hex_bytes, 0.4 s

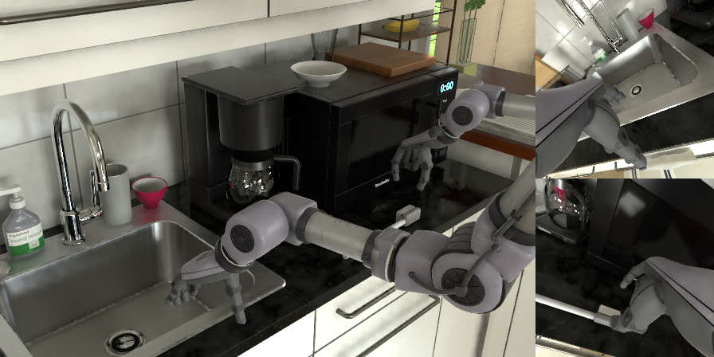R 338 615 1267, -11 99 -12, -56 4 83, 34, tips 15 13 124, 24 80 125, 5 44 74, -11 40 66, -27 38 60. L -93 651 840, 0 100 0, 82 0 -58, 96, tips 15 12 123, 26 -105 124, 5 -106 125, -16 -106 122, -40 -102 103. Base. Camera 725, 0 43 90, 100 0 0

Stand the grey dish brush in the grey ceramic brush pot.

75A7F08627F482082BA35800800800800800800800800800800800800800800800800800800800800800000800800800800800800800800800800800800800800800800800800
